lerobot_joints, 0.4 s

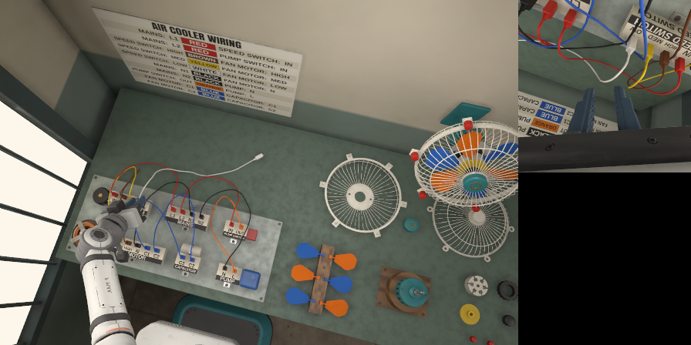R joints -43 3 117 -45 39 47, 496 267 154, 65 -1 -76, -33 89 -30, 22. Torso joints 353. Base. Camera 362 -116 1255, 26 6 -96, 24 -97 0
{"j1.pos": -42.7, "j2.pos": 2.6, "j3.pos": 116.5, "j4.pos": -45.5, "j5.pos": 38.7, "j6.pos": 47.2, "grip.pos": 20, "t1.pos": 353.5, "forward.pos": 0.0, "left.pos": 0.0, "turn_left.pos": 0.0}

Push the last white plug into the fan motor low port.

{"j1.pos": -37.5, "j2.pos": 5.0, "j3.pos": 115.0, "j4.pos": -51.3, "j5.pos": 40.7, "j6.pos": 31.1, "grip.pos": 20, "t1.pos": 353.5, "forward.pos": 0.1, "left.pos": 0.0, "turn_left.pos": 0.0}
